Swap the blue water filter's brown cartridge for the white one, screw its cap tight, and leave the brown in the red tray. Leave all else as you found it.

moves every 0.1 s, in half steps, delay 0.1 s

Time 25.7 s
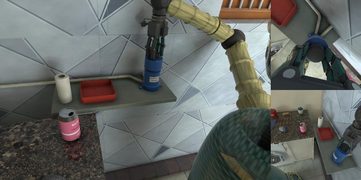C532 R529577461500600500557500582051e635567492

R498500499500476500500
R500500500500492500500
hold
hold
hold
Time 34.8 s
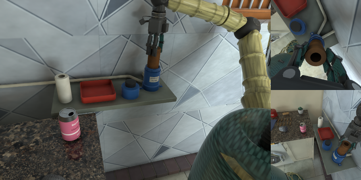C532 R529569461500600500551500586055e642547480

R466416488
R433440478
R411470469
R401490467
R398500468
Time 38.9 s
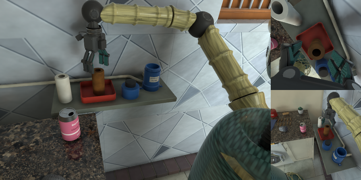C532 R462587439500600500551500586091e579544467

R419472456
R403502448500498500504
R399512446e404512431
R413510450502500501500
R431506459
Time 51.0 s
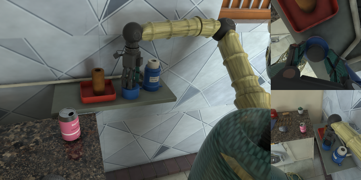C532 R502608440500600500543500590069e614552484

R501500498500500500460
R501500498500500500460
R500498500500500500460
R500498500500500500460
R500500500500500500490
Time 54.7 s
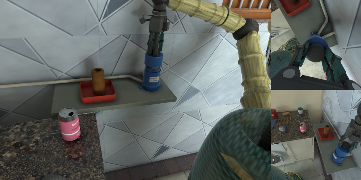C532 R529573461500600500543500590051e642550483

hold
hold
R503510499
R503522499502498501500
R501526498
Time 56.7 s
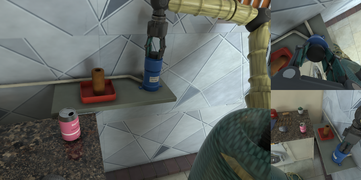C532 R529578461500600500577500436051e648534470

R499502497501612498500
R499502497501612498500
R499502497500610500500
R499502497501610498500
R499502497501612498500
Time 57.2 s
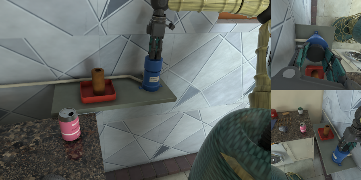C532 R529578461500600500484500401051e649521457

R499502497501612498500
R499502497500610500500
R499502497501610498500e486444421
R499502497501612498500
R499502497501608498500
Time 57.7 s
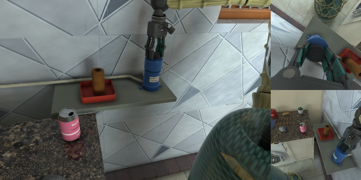C532 R529579461500600500412499453051e647510442

R499500497501604498500e478462433
R499500497501600498500e487480465
R499500497501600498500e494492489
R499500497501600498500e497498496
R499500497501600498500e496500498
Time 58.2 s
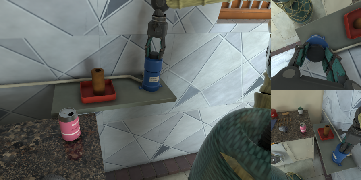C532 R529579461499600500416499554051e644503429

R499500497501588498500e496500498
R499500497499562497500e496498500
R499500497498534499515e497500501
R499500497498514499500
hold
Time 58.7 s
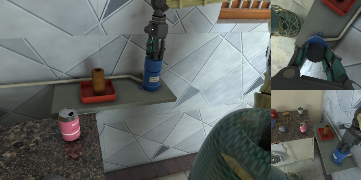C532 R529579460499600500452500588066e644503429

hold
R500500500500486500500e508516530
R498500499500460500500e524548586
R501502503500434500500e527570612
R502502505500410500500
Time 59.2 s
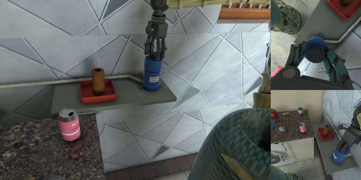C532 R529579461500600500430500571066e648511443

R501500498500396500500
R498498495500390500500e505556571
R498500499498390499500
R499502502498390499500
R499500497498392499500
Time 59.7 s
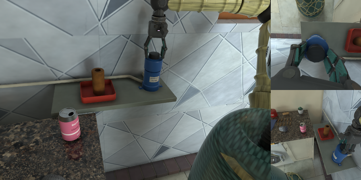C532 R529579461500600500402500478066e649526461

R500498496500390500500
R500500500500390500500
R499502502498392499500
R498500499498394499500
R499500497500402500500e495528524
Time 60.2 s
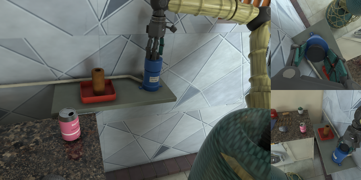C532 R529579461500600500459500409066e648535471

R501500498500406500500
R499500497498400499500
R497502501498392499500
R499502502498390499500
R501500498500390500500
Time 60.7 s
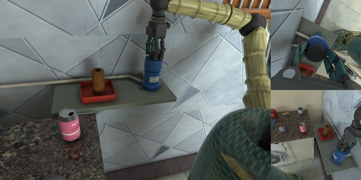C532 R529579461501600500559500419066e645546479

R499498497500390500500
R499500497498392499500
R500500500498392499500
R500500500500390500500
R498500499500390500500e485538524
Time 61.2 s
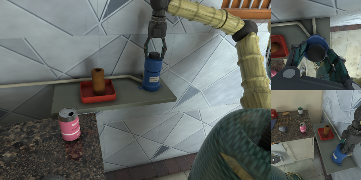C532 R529579461500600500599500510066e642555485

R498500499500390500500
R498502499498390499500
R501500498500396500500
R499500497500422500500e495510506
R499500497500454500500e504490495
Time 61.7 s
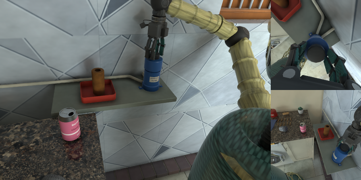C532 R529579461500600500551500586066e639562490

R499500497500480500500
R500498500500494500500
hold
hold
hold
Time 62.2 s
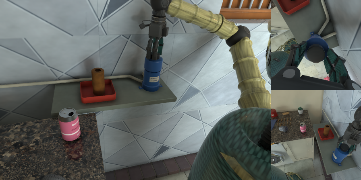C532 R529579461500600500543500590066e639561489

hold
R499500497
hold
R501500498
hold
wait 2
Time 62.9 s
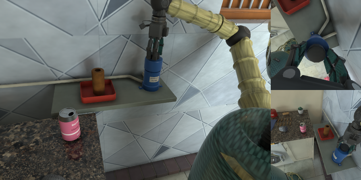C532 R529579461500600500543500590066e639561489

R499498497500500500460
R499498497500500500460
R500500500500500500460
R499500497500500500460
R499500497500500500490
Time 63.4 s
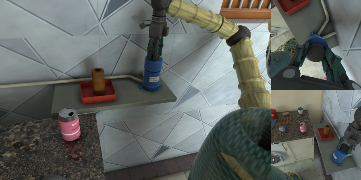C532 R529579461500600500543500590051e639561489

R499500497500500500490
R499500497500514500490e510478487
R499502497500540500500e518458475
R499502497500570500500
R499502497500594500500
R499502497500608500500
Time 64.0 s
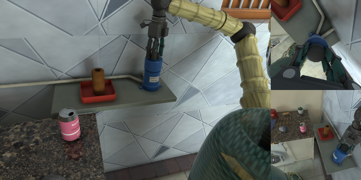C532 R529579461500600500573500568051e643553484

R499502497500610500500
R499502497500610500500
R499502497500610500500
R501502498500612500500
R501502498500612500500
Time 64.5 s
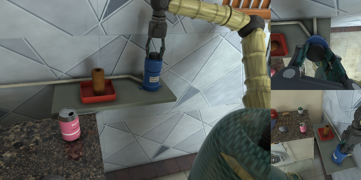C532 R529579461500600500596500473051e646543477

R501502498500608500500
R501502498501600498500e506474478
R501502498501594498500
R501502498500600500500
R502502496500608500500
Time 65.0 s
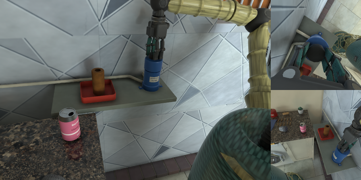C532 R529579461500600500533500406051e648534470

R502502496501612498500e506462463
R502502496501610498500
R502502496501610498500
R502502496501612498500
R502502496501610498500
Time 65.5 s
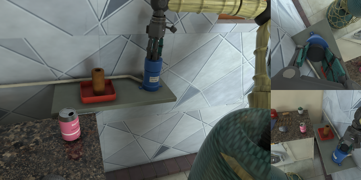C532 R529579461500600500436500423051e650523458

R502502496501612498500
R502502496501612498500
R500502496500610500500
R500502496501610498500
R500502496501610498500
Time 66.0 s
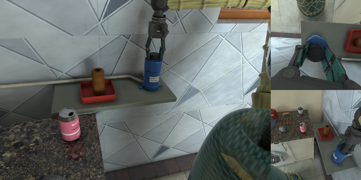C532 R529579461499600500401499516051e647509440

R500502496501606498500
R500502496501600498500e483472452
R500502496501576498500e494494489
R500502496498548499515e498500499
R499502497498524499500
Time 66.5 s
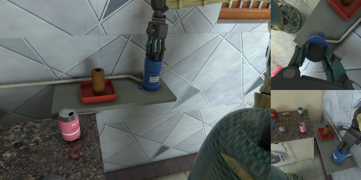C532 R529580461500600501446499584051e644503429

hold
R500500500
R501500498500496500500e506506511
R499500497500474500500e520534560
R498500499500448500500e532564607
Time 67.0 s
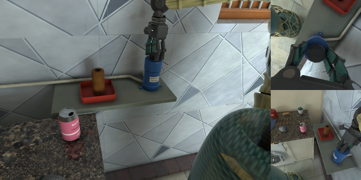C532 R529580460500600500449500586066e645505434

R500502504499420502500e528572610
R501502503497400501500
R500498496500392500500
R497498496500390500500
R500502500500390500500
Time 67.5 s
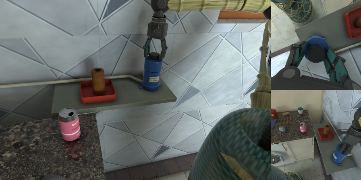C532 R529580460500600500402500519066e650522457

R499502502498392499500
R498500499498392499500e495552553
R499500497500390500500
R500502500500390500500
R501500498498392499500
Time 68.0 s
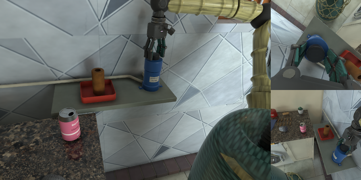C532 R529580460500600500426500433066e649532468

R498500499498398499500e494528526
R498500499500406500500
R499500497500404500500
R499500497500396500500
R499500502498392499500
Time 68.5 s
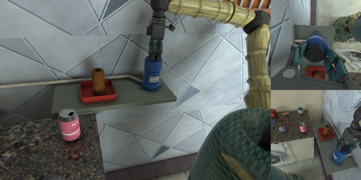C532 R529580460500600500512500401066e647541476

R500500500498392499500
R499500497500392500500
R499500497500390500500
R500500500500392500500
R500500500498390499500e484540526
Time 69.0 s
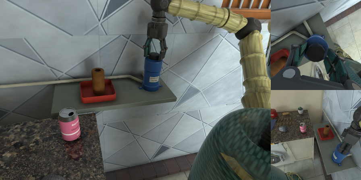C532 R529580460500600500591500459066e644550483

R500500500498388499500
R498502499500390500500
R499500497500392500500
R499500497500390500500
R498500499500408500500
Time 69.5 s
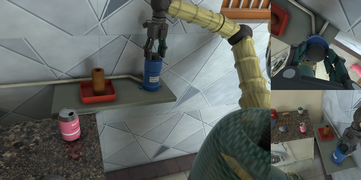C532 R529580460500600500575500566066e639562489

R500500500500440500500e500500500
R501500498500466500500e506484492
R499498497
hold
hold
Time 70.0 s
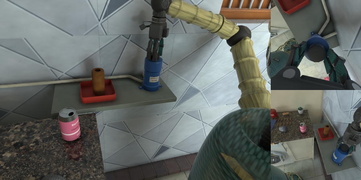C532 R529580460499600500542500591066e640561489

hold
R501500498500500500460
R501500498500500500460
R500500500500500500460
R499500497500500500490
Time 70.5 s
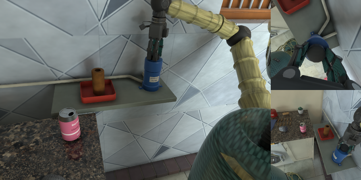C532 R529580461500600500543500590051e640561489

R499500497500514500490e508480488
R499500497500540500490e515460476
R499500497500568500500
R499500497500592500500
R499500497500606500500
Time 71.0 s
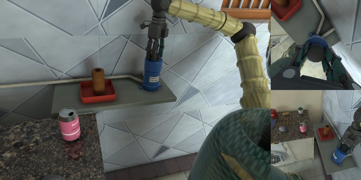C532 R529580461500600500572500569051e643553484

R499500497500608500500
R499502497500608500500
R499502497500610500500
R501502498501610498500
R501502498501608498500
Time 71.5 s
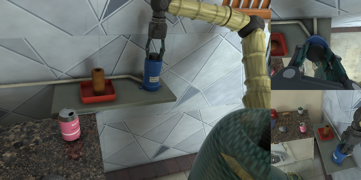C532 R529580461500600500597500474051e646543477

R501502498500602500500
R501502498500596500500e505476480
R501502498501594498500
R501502498501598498500
R502502496500604500500e506466468
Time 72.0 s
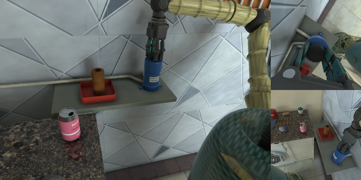C532 R529580461500600500536500407051e648535470

R502502496500608500500
R502502496501610498500
R502502496499610497500
R502502496498608499500
R502502496500608500500
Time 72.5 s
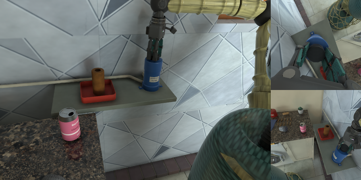C532 R529580461500600500440500420051e649523459

R502502496500608500500
R502502496500608500500
R502502496500606500500e491456443
R500502496501600498500e497486483
R500502496501592498500e502518525
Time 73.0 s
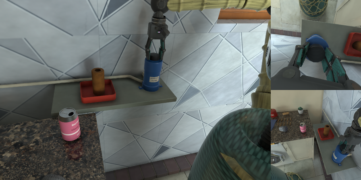C532 R529581461499600500400499508051e648513446

R500502496498582499500e505532542
R500502496498572499500e506534545
R500502496498562499500e503532541
R500502496497554501500e504530535
R500502496497548501500e502522525
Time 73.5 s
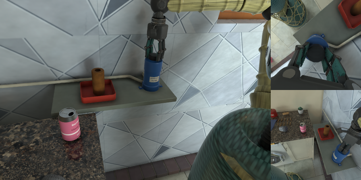C532 R529581461500600501427499569051e649521456

R500502496498540499500
R500500496498534499500
R499500497500530500500
hold
hold
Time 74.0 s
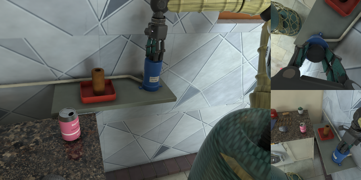C532 R529581461500600500448500586052e649520455

R498500499500500500500
hold
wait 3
R500500500500500500523
hold
hold
